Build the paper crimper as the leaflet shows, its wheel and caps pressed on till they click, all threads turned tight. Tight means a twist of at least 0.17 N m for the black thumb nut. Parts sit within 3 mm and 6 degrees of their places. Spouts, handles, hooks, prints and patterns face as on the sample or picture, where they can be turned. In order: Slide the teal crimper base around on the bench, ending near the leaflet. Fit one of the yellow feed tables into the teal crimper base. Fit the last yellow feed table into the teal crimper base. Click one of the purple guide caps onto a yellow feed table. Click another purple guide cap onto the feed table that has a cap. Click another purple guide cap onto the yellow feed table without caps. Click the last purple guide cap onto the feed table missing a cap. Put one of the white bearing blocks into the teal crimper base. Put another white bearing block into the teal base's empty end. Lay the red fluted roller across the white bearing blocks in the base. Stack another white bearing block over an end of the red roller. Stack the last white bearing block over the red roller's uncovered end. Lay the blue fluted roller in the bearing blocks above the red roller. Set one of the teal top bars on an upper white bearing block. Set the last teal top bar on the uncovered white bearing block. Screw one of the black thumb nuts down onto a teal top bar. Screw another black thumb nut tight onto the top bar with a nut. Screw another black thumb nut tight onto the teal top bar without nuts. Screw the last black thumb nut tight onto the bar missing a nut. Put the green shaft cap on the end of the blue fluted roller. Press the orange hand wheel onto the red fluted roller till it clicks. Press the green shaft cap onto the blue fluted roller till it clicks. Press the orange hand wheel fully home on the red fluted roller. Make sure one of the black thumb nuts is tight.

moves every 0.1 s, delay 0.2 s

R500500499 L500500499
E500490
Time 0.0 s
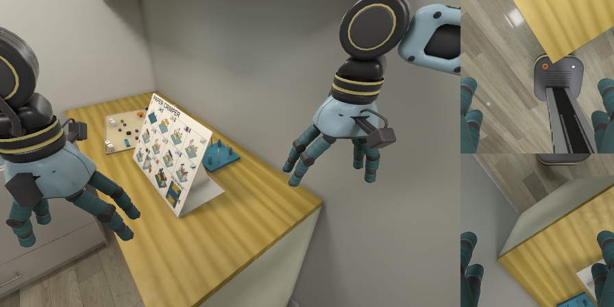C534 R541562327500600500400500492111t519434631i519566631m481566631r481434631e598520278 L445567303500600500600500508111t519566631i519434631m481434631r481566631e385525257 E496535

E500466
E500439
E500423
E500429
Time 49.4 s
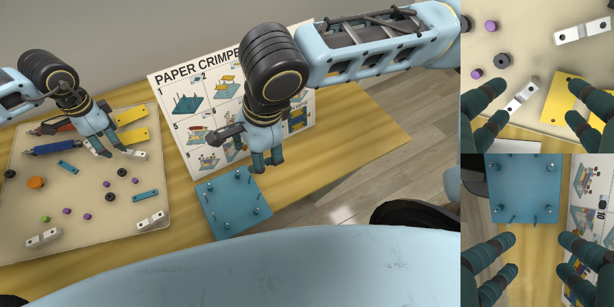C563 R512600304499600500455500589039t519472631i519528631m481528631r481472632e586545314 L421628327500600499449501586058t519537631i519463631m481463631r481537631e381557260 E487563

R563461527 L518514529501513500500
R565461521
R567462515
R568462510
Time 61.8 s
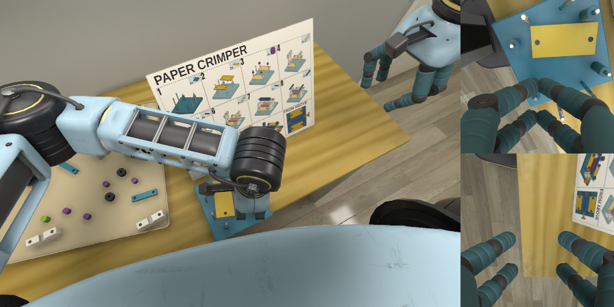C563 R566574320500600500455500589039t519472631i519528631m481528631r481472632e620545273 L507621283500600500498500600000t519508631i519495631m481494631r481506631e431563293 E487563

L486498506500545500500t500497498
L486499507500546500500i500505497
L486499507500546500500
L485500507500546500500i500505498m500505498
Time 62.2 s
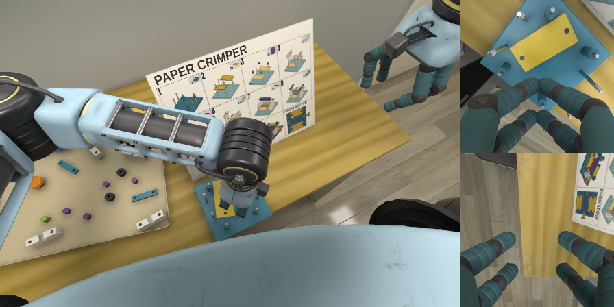C563 R566574320500600500455500589039t519472631i519528631m481528631r481472632e620545273 L502621285500600500545500589000t519508631i519495631m481494631r481506631e426559293 E487563

L485500507500545500500t500497499
L485500506500545500500r500496498
L485500506500545500500i500505498
L487500505501539500500i500504498m500504498
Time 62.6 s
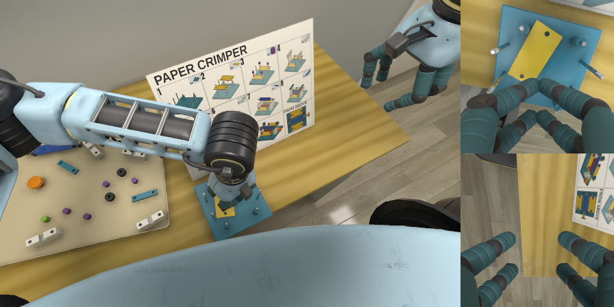C563 R566574320500600500455500589039t519472631i519528631m481528631r481472632e620545273 L498620288500600500582500558000t519508631i519495631m481494631r481506631e422557292 E487563

L491500503501527500500t500497499
hold
hold
Lt500498499
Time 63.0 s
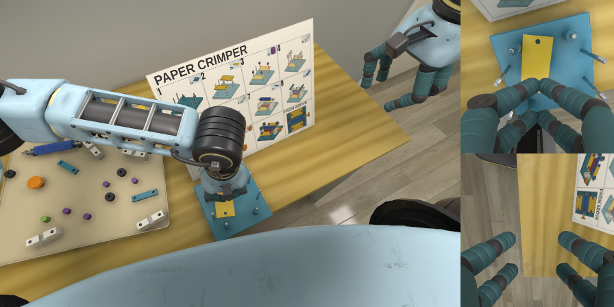C563 R566574320500600500455500589039t519472631i519528631m481528631r481472632e620545273 L494621290500600500598500519000t519508631i519495631m481494631r481506631e419555291 E487563

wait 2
Lt500500499i500501499m500501499r500499499
Lt500513504i500487504m500487504r500513504
Lt500533506i500468506m500466506r500530506
Lt500545503i500448503m500453504r500552503
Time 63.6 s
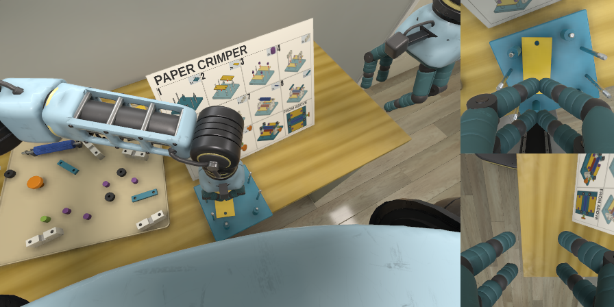C563 R566574320500600500455500589039t519472631i519528631m481528631r481472632e620545273 L494621290500600500599500514000t519509631i519495631m481493631r481506631e418555291 E487563

Lt500543497i500449497m500452497r500542500
Lt500528495m500466494r500536494
Lt500515495r500519494
Lt500506498
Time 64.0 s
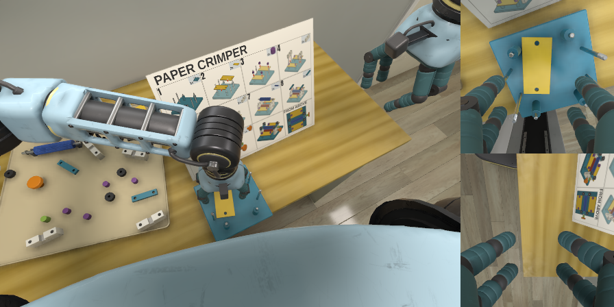C563 R566574320500600500455500589039t519472631i519528631m481528631r481472632e620545273 L494621290500600500599500514084t519552636i519451636m481452637r481548637e418555291 E487563

Lt500502499r500504498
L499501499t500490499i500510499m500510499r500490499
L499505499t500488500i500511500m500512500r500488500
L499507499t500489500i500510500r500489500
